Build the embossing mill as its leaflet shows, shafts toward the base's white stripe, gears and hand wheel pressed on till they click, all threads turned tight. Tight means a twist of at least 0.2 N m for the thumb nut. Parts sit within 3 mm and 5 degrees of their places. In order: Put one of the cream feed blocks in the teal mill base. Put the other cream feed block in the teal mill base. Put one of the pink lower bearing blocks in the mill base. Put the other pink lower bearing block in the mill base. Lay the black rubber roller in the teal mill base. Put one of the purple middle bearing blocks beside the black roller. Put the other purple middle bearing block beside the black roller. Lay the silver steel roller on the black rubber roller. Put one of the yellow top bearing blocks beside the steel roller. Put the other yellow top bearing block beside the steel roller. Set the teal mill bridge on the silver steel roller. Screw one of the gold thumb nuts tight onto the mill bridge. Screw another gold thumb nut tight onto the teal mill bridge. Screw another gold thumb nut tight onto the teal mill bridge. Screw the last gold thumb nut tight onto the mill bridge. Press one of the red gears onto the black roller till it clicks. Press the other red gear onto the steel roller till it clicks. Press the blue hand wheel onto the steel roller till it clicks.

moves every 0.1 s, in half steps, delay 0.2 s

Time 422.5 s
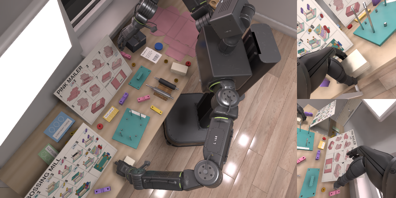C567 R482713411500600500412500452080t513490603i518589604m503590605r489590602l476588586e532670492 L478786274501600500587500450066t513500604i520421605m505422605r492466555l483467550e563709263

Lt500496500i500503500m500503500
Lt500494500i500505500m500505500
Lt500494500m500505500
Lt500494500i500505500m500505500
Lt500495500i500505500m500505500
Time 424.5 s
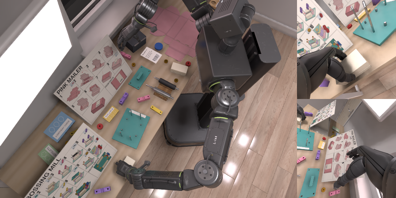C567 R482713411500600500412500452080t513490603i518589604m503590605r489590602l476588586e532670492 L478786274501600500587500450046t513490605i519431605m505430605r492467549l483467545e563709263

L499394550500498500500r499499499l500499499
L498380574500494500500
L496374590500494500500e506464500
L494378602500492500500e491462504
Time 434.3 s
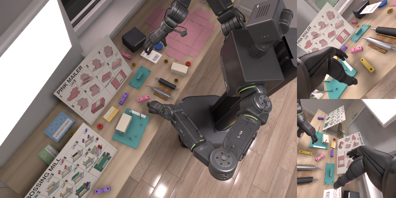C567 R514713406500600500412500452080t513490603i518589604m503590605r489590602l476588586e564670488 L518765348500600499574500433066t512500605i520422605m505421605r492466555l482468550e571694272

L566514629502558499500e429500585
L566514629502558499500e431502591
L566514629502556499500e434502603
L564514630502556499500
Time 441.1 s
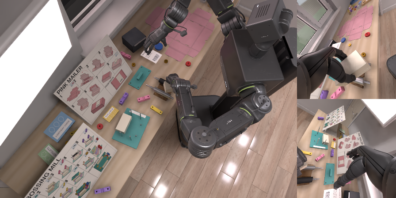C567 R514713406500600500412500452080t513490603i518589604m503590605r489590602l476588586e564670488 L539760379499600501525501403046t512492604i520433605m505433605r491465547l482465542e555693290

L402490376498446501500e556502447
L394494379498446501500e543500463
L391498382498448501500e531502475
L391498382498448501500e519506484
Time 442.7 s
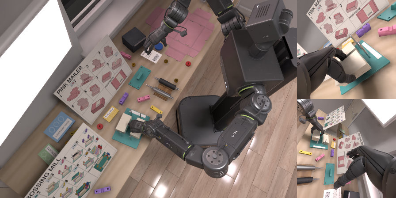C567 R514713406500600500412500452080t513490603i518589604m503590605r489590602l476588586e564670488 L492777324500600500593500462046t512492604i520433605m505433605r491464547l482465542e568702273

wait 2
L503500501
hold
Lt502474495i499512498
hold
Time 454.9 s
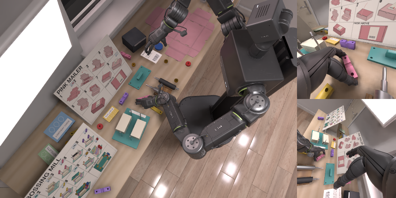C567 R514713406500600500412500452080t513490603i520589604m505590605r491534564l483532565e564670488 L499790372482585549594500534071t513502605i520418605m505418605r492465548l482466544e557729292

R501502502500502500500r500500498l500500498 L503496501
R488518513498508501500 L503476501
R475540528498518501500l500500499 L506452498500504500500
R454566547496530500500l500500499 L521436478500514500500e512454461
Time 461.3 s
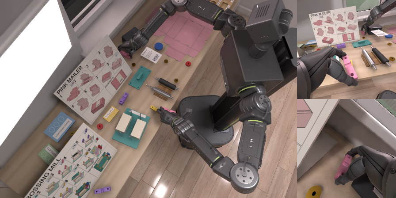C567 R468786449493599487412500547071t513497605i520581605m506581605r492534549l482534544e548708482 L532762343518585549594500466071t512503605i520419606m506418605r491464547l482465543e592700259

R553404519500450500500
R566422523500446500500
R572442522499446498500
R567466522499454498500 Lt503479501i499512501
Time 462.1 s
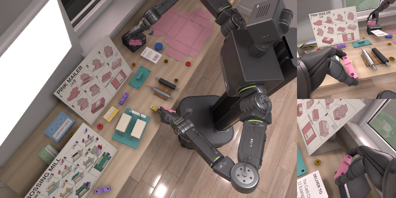C567 R485762455499599485400499499071t513497605i520581605m506581605r492535547l482534543e570698502 L532762343517585549594500466071t513503605i520419606m506419605r491464547l482465543e592699259

R504500498500498500500
L502498499
Lt500479501
B500501499
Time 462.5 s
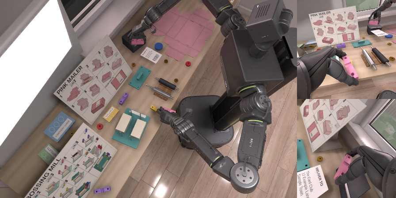C567 R487762456500599485400500495071t513497605i520581605m506581605r492535547l482534543e572700503 L532762343518585549594500466071t514503605i520419606m506419605r491464547l482465543e592699259

B498508490
B495521474
B493535458
B492546445
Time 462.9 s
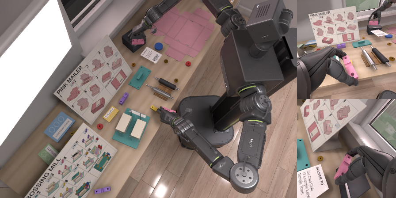C567 R489762456500599485400500495071t513497605i520581605m506581605r492535547l482534543e574700503 L531762343518585549594500465071t513503605i520419606m506419605r491464547l482465543e591699259

B491552438
B491552437
R499500503 B492547443
B493537455
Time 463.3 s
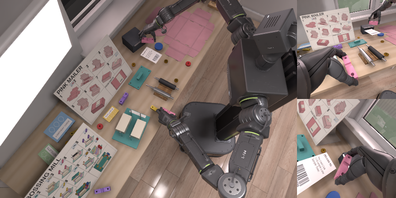C567 R506762458498599486401499511071t513497605i520581605m506581605r492535547l482534543e597700492 L531762340525585546587500452071t513503605i520419606m506419605r491464547l482465543e576699248

B495524471
B498510488
hold
Lt499479501
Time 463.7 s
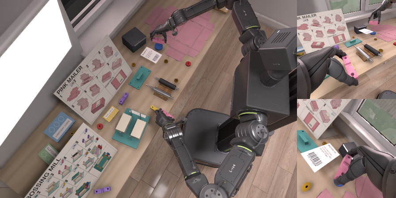C567 R521762458496599486403499524071t513497605i520581605m506581605r492535547l482534543e616700480 L529762338531585542580500440071t513503605i520419606m506419605r491464547l482465543e562699241

hold
hold
hold
hold
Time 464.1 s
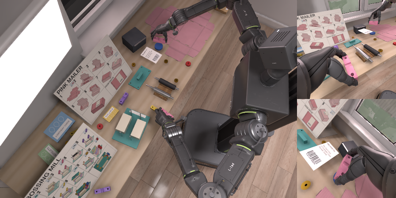C567 R521762460496599486403500525071t513497605i520581605m506581605r492535547l482534543e616700479 L529762339532585541580500440071t512503605i520419606m506419605r491464547l482465543e561699241

hold
L497498499
L478494488500496500500e503508497
L452490472500492500500t502479501e508510493
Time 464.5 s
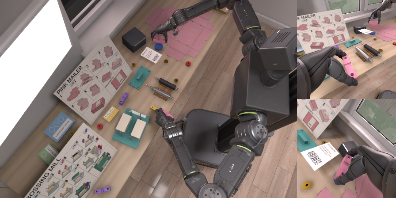C567 R521762459496599486403499525071t513497605i520581605m506581605r492535547l482534543e616700479 L529762339531585542580500440071t512503605i520419606m506419605r491464547l482465543e561699241

L422486456500488500500
Rt502520501m499488500r500501499l500501499 L396482445500486500500
L379480437500482500500
L374478435501480502500
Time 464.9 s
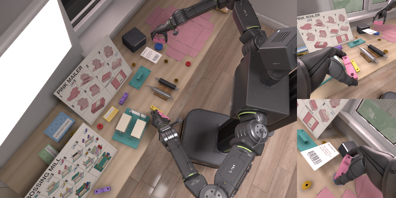C567 R521762459496599486403499525071t513497605i520581605m506581605r492535547l482534543e616700479 L522761335530585543582500443071t512503605i520419606m506419605r491464547l482465543e562701240

L371478434501480502500
L371480434501480502500
L374482435499482503500e462500533
Rt499521501 L385488441499482503500
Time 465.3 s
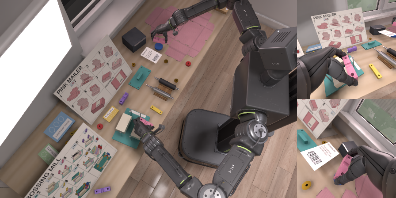C567 R521762459496599486403499525071t514497605i519581605m505581605r492536547l482535543e616700479 L499757324525585546588500452071t513503605i520419606m506419605r491464547l482465543e560702241

L417510456499486503500
L453530474
L482532488
L496518495498498501500
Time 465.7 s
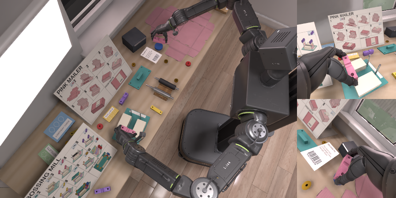C567 R521762459496599486403500525071t513497605i519581605m505581605r492536547l482535543e616700479 L479756314521585549592500461071t513503605i520419606m506419605r491464547l482465543e554702247

hold
hold
hold
hold
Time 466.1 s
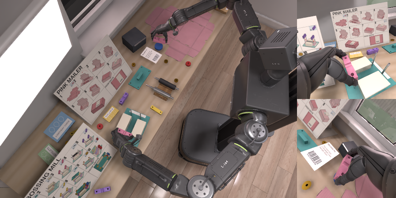C567 R521762459496599486403499525071t513497605i519581605m505581605r492536547l482535543e616700479 L476760312520585549593500463071t513503605i520419606m506419605r491464547l482465543e553705248

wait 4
L503500501
L501504502496498502500
L501508502
L501510502
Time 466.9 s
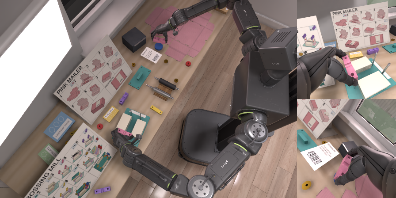C567 R521762459496599486403500525071t513497605i519581605m505581605r492536547l482535543e616700479 L476760312519585548593500463071t513503605i520419606m506419605r491464547l482465543e553704248

L503512501
L502512499
L502512499
L502510499
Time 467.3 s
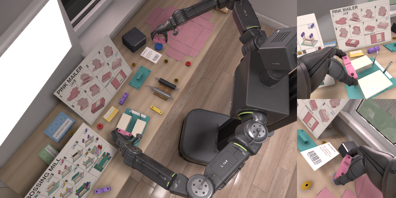C567 R521762459496599486403500525071t513497605i519581605m505581605r492536547l482535543e616700479 L476763313519586547593500463071t513503605i520419606m506419605r491464547l482465543e553705249

L502512499
L502512499
L502512499
Rt499520501m501488500 L504514500
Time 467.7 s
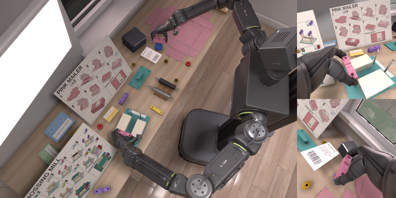C567 R521762459496599486403500525071t513497605i519581605m505581605r492536547l482535543e616700479 L476765312518586547593500464071t513503605i520419606m506419605r491464547l482465543e552706249

L504518500
L502498499
hold
hold
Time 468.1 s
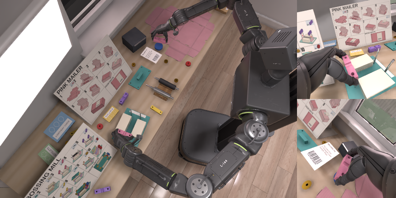C567 R521762459496599486403499524071t512497605i520581605m506581606r492536547l482535543e616700479 L476765312518586547593501464071t514503605i521419606m506419605r491464547l482465543e552707249

hold
Rt501521501
hold
L503498501
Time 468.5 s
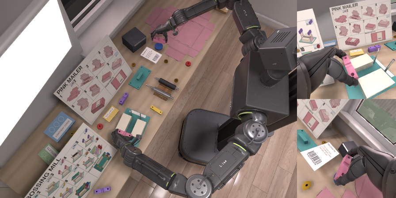C567 R521762459496599486403500525071t511497605i520580605m506581606r492536547l482535543e616700479 L476765312519586547593500464071t513503605i520419606m506419605r491464547l482465543e552706249

Rt502520501m499488499
L504500500
hold
Lt499480501m500511500
L503500501
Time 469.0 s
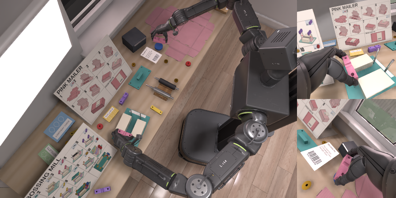C567 R521762459496599486403500525071t513497604i520580605m505580605r492536547l482535543e616700479 L476765312518586547593500464071t513503605i520419606m505419605r491464547l482465543e552706249

hold
hold
L500500500
hold
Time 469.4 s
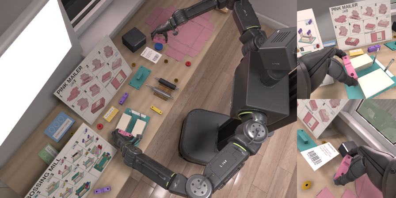C567 R521762459496599486403500525071t513496604i520580605m505580605r492536547l482535543e616700479 L476766313518586547593500464071t512503605i520419606m506419605r491464547l482465543e552707249

L501500497
hold
L503500497t502479501i499511501
L504504498
L504510500
L503512501
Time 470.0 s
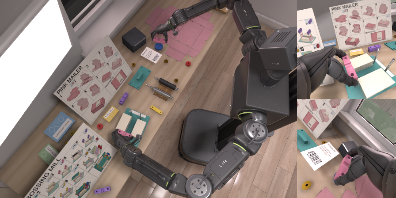C567 R521762459496599486403500525071t513496604i520580605m505580605r492536547l482535543e616700479 L476766312519586547593500463071t512503605i520419606m506419606r491464547l482465543e552707249

L503512501
L502512499
L502512499
L502512499
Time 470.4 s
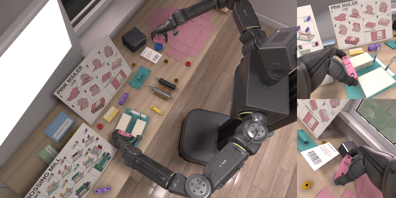C567 R521762459496599486403500525071t513496604i520580605m505580605r492536547l482535543e616700479 L476768312519586547593500463071t513503605i520419606m506419606r491464547l482465543e552708249

L502512499
L502512499
L502512499
L503512501
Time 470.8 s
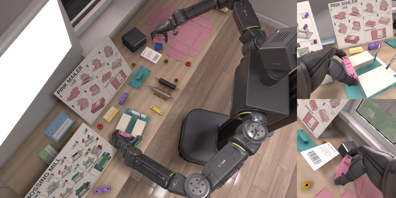C567 R521762459496599486403500525071t513496604i520580605m505580605r492536547l482535543e616700479 L476771312519586547593500463071t513503605i520419606m506419606r491464547l482465543e552709250

L503512501
L502510499
L502510499
L502512499
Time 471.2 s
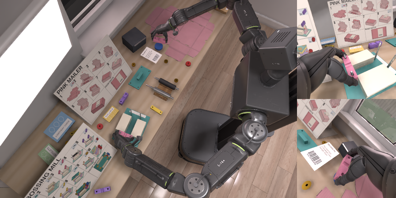C567 R521762459496599486403500525071t513496604i520580605m505580605r492536547l482535543e616700479 L476773313519586547593500463071t513503605i520419606m506419606r491464547l482465543e551710250

L502512499
L502512499
L503512501
L503512501
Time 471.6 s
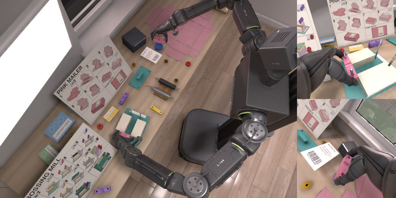C567 R521762459496599486403500525071t513496604i520580605m505580605r492536547l482535543e616700479 L476775312519586547593500463071t513503605i520419606m506419606r491464547l482465543e551712251

L503512501
L502512499
L502512499
L504512498
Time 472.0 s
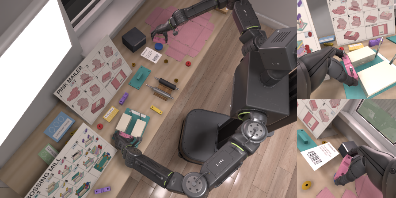C567 R521762459496599486403500525071t513496604i520580605m505580605r492536547l482535543e616700479 L476778313519586547593500463071t513503605i520419606m506419606r491464547l482465543e551713251

L504512498
L502512499
L502512499
L502512499
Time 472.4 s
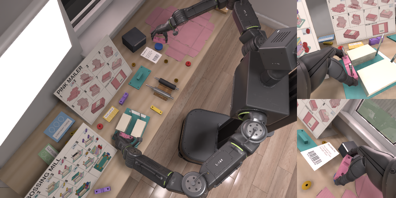C567 R521762459496599486403500525071t513496604i520580605m505580605r492536547l482535543e616700479 L476780313519586547593500463071t513503605i520419606m506419606r491464547l482465543e551715251

L503512501
L503510501
L503510501
L502512499
